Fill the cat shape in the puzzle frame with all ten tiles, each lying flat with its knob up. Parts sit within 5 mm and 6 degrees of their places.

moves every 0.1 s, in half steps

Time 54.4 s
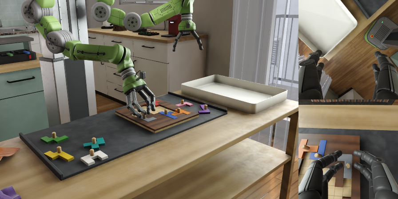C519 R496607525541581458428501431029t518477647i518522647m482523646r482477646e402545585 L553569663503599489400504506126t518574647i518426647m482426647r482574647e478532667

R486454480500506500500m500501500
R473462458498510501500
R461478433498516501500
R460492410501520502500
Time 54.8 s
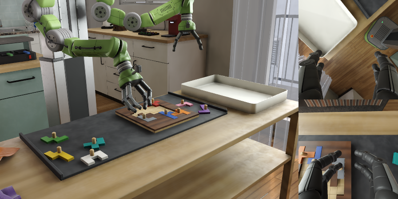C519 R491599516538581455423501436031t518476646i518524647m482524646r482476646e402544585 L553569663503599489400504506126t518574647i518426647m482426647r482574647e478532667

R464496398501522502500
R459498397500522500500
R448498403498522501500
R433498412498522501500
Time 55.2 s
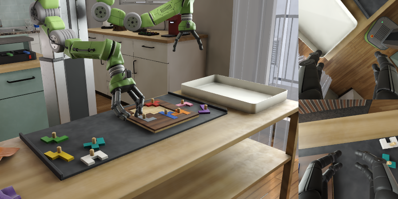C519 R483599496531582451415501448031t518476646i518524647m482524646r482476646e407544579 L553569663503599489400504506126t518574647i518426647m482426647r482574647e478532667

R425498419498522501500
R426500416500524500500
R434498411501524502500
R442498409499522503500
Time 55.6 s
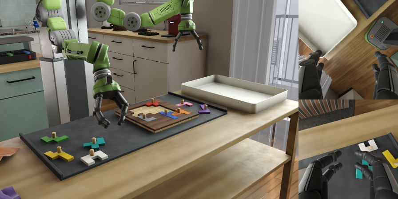C519 R470599480524582447408501460031t518476646i518524647m482524646r482476646e409544573 L553569663504599489400504506126t518574647i518426647m482426647r482574647e478532667

R447498413499520503500
R453502423498520501500
R458502436498516501500
R467510452498512501500
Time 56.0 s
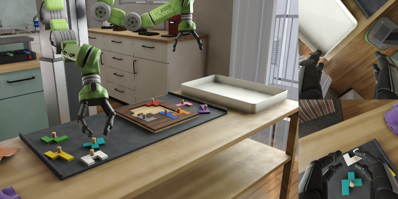C519 R458600462514582445403500475031t518476646i518524647m482524646r482476646e412543564 L553569663503599489400504506126t518574647i518426647m482426647r482574647e478532667

R475516466500510500500
R486520480
R492518491
R496512498
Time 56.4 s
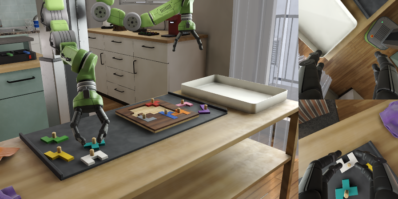C519 R455604456512582444402500479031t518476646i518524647m482524646r482476646e413543560 L553569663503599489400504506126t518574647i518426647m482426647r482574647e478532667

hold
R499498503
hold
hold
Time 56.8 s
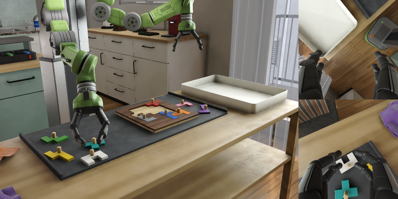C519 R455604456512582444402500479031t518476646i518524647m482524646r482476646e413544560 L553569663503599489400504506126t518574647i518426647m482426647r482574647e478532667

hold
hold
hold
R499500503
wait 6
R498510501t500504500i500495500m500495500r500505500
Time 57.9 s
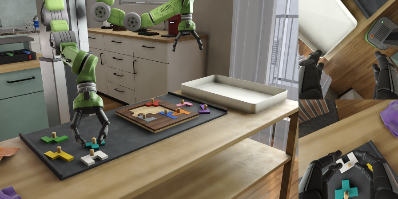C519 R455604456512582444402500479031t518476646i518524647m482524646r482476646e413544560 L553569663503599489400504506126t518574647i518426647m482426647r482574647e478532667

R498522501
R497528502500502500500t500504500i500495500
R496526500t500504500i500495500m500495500r500505500
R497522502t500504500i500495500m500495500r500505500
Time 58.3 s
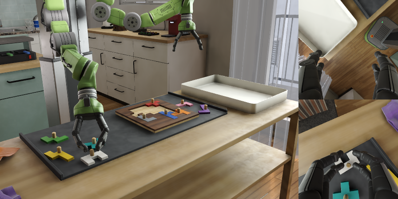C519 R455610456511582444402500480020t518482646i518518647m482518646r482482646e413545560 L553569663503599489400504506126t518574647i518426647m482426647r482574647e478532667

R498516501t500504500i500495500
Rt500504500i500495500m500495500r500505500
R498502501t500504500i500495500m500495500r500505500
Rt500504500i500495500m500495500r500505500
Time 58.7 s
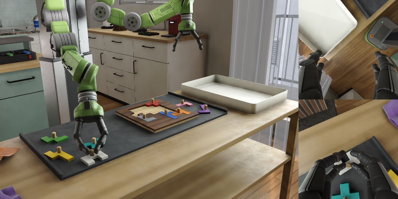C519 R455612456511582444402500480009t518487646i518512647m482514647r482487647e413546559 L553569663503599489400504506126t518574647i518426647m482426647r482574647e478532667

Rt500504500i500495500m500499500r500501500
Rt500504501i500495500m500500499r500500499
Rt500504500i500495499m500500499r500500499
Rt500505500i500496500
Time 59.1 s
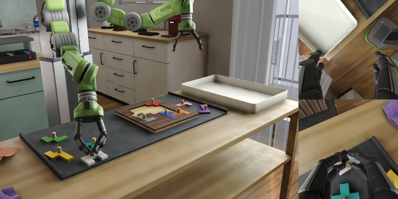C519 R455612456511582444402500480000t518492647i518507647m482514646r482486646e413546559 L553569663503599489400504506126t518574647i518426647m482426647r482574647e478532667

Rt500502499i500498499m500497499r500503499
Rt500503498i500495497m500494498r500506498
Ri500495497
Ri500495498m500494498r500506498
Rt500503499
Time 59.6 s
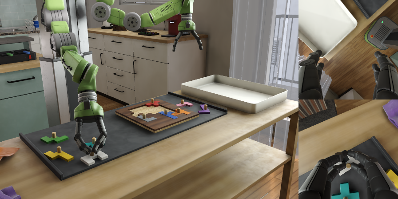C519 R455612456511582444402500480000t518493646i518505646m482513646r482488646e413546559 L553569663503599489400504506126t518574647i518426647m482426647r482574647e478532667

R498496501
R498486501
R498474501
R500456500
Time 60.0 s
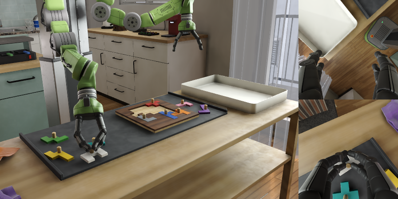C519 R455609456511582444402500480000t518493646i518505646m482513646r482488646e413545560 L553569663503599489400504506126t518574647i518426647m482426647r482574647e478532667

R500444504
R507438524
R516442548498500501500
R528462576497502502500
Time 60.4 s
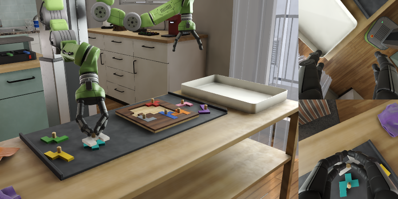C519 R457597462511581443402499480000t518493646i518505646m482513646r482488646e412543564 L553569663503599489400504506126t518574647i518426647m482426647r482574647e478532667

R537484596498502504500
R541498606498502504500
R542500605498502504500
R541502606498502504500
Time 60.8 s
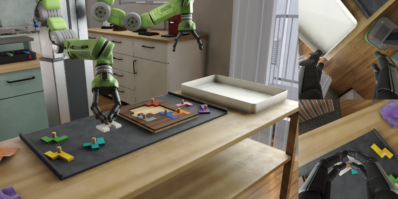C519 R465596483508580441402496481000t518493646i518505646m482513646r482488646e409544576 L553569663503599489400504506126t518574647i518426647m482426647r482574647e478532667

R541502606498502504500
R541502606498502504500
R542502608498500504500
R542500608497500502500
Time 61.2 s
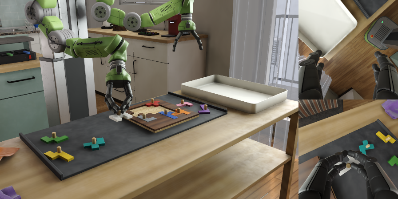C519 R473596502505579439402493482000t518493646i518505646m482513646r482488646e405544583 L553569663503599489400504506126t518574647i518426647m482426647r482574647e478532667

R541500606497502502500
R541500606498502504500
R542500605t500502499
R539502600499502503500
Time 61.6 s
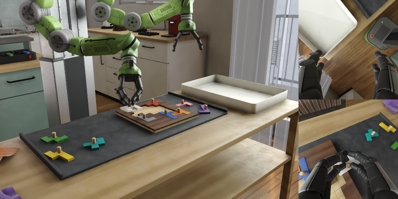C519 R482596526503578437402490484000t518492646i518505646m482513646r482488646e405544584 L553569663503599489400504506126t518574647i518426647m482426647r482574647e478532667

R535504593499502503500i500496499
R530510580498502504500
R524518565
R515528542
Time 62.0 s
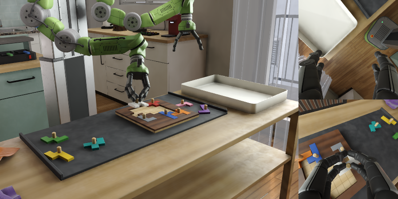C519 R487598540500577436402488485000t518492646i518505646m482513646r482488646e410544585 L553569663503599489400504506126t518574647i518426647m482426647r482574647e478532667

R509534523i500497498
R502532508
R499524503
hold
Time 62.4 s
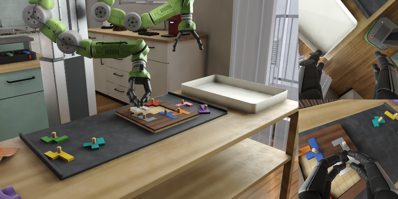C519 R489604543500577436402488485000t518492646i518505646m482513646r482488646e412546585 L553569663503599489400504506126t518574647i518426647m482426647r482574647e478532667

hold
R497498499
hold
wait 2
R497504499498502501500
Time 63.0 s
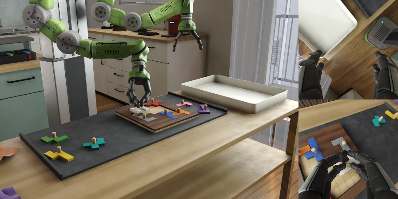C519 R489604543500577436402488485000t518492646i518505646m482513646r482488646e412546585 L553569663503599489400504506126t518574647i518426647m482426647r482574647e478532667

R495508499497502502500
R495508499
R497506499
R497506499
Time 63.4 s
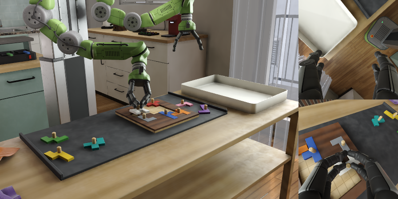C519 R488606543499576435402487486000t518492646i518505646m482513646r482488646e413547585 L553569663503599489400504506126t518574647i518426647m482426647r482574647e478532667

R497508499
R499506498
hold
R496502498504500495500
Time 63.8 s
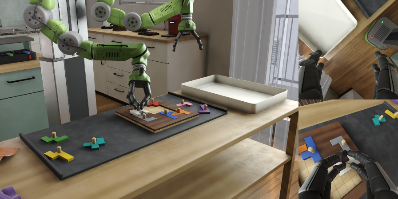C519 R489607542499576435402487486000t518492646i518505646m482513646r482488646e413547585 L553569663503599489400504506126t518574647i518426647m482426647r482574647e478532667

R494504497507500492500
R493504495507500489500
R493504495509500488500
R493504495509500488500
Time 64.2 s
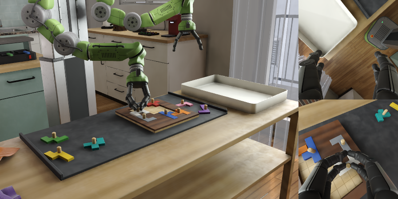C519 R488608542505580440401496486000t518492646i518505646m482513646r482488646e409548585 L553569663503599489400504506126t518574647i518426647m482426647r482574647e478532667

R493504495508500491500
hold
hold
hold
Rt500501499i500498499m500496499r500504499
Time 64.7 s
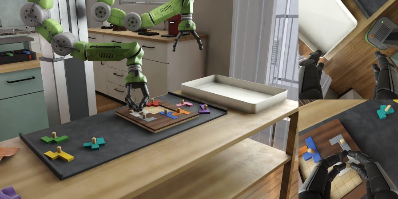C519 R487609541508581442401499486000t518492646i518505646m482512646r482487646e406548585 L553569663503599489400504506126t518574647i518426647m482426647r482574647e478532667

R497502499t500494500i500507500m500502500r500498500
Rt500486500i500516500m500509500r500491500
R497498499t500484500i500518501m500511500r500489500
R497486499t500489500
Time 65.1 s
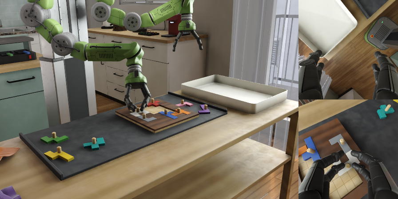C519 R487609541508581442401499486021t518480646i518517646m482519646r482481646e406548585 L553569663503599489400504506126t518574647i518426647m482426647r482574647e478532667

R496474498
R492460491
R485452481500502500500
R467462459
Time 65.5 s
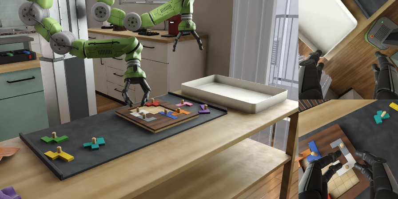C519 R486602539508581442401499486032t518476646i518524647m482524646r482476646e405546585 L553569663503599489400504506126t518574647i518426647m482426647r482574647e478532667

R451478439500504500500
R438490418
R438496409499504498500
R449498400499504498500
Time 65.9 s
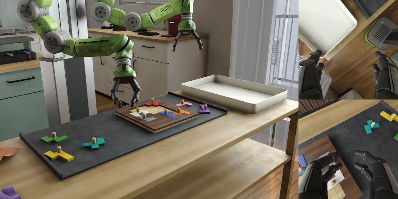C519 R475599524507581442401499488032t518476646i518524647m482524646r482476647e398546586 L553569663503599489400504506126t518574647i518426647m482426647r482574647e478532667

R464500394500506500500
R475500390
R477500389498504501500
R466498393
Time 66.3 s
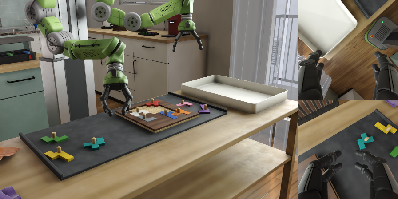C519 R469600502505582443400499491032t518476646i518524647m482524646r482476646e403546583 L553569663503599489400504506126t518574647i518426647m482426647r482574647e478532667

R448498398499504498500
R432498410499504498500
R421498419500504500500
R412498428498504501500
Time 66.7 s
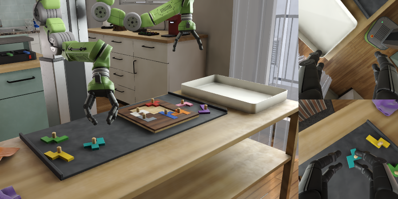C519 R457599483504582443400500493032t518476646i518524647m482524646r482476646e406547579 L553569663503599489400504506126t518574647i518426647m482426647r482574647e478532667

R406498434498504501500
R405500444500504500500
R411500450500504500500
R422500453500504500500
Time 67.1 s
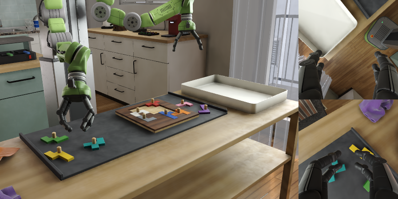C519 R438599471503582443400500496032t518476646i518524647m482524646r482476646e404547577 L553569663503599489400504506126t518574647i518426647m482426647r482574647e478532667

R435502456
R452508461498504501500e500496477
R467518471e501498478
R482520481e501500486
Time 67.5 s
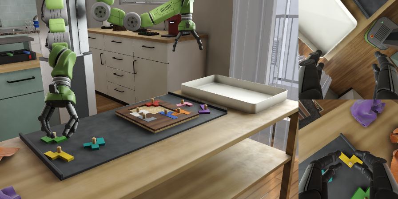C519 R428601463501582443400500498032t518476646i518524647m482524646r482476646e404546572 L553569663503599489400504506126t518574647i518426647m482426647r482574647e478532667

R492520493
R497510499
hold
hold
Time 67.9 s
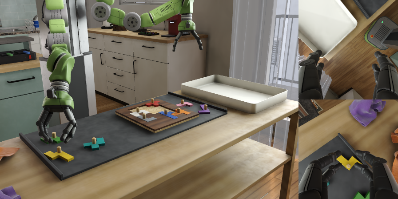C519 R427604462501582442400500498032t518476646i518524647m482524646r482476646e404547571 L553569663503599489400504506126t518574647i518426647m482426647r482574647e478532667

R498512504t500502500i500497500m500498500r500503500
R498524504t500504500i500495500m500496500r500505500
R498532504502500499500i500495500
R497528502t500504500i500495500m500496500r500505500
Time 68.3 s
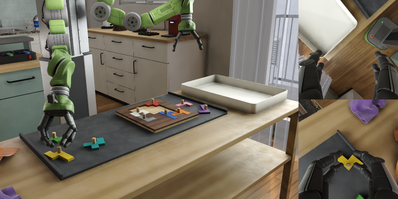C519 R427609462501582443400500498024t518479646i518520647m482520646r482480646e404548571 L553569663503599489400504506126t518574647i518426647m482426647r482574647e478532667

R497524502t500504500i500495500m500496500r500505500
R498518501i500495500m500496500r500505500
R499510503t500504500i500495500m500496500r500505500
Rt500504500i500495500m500496500r500505500
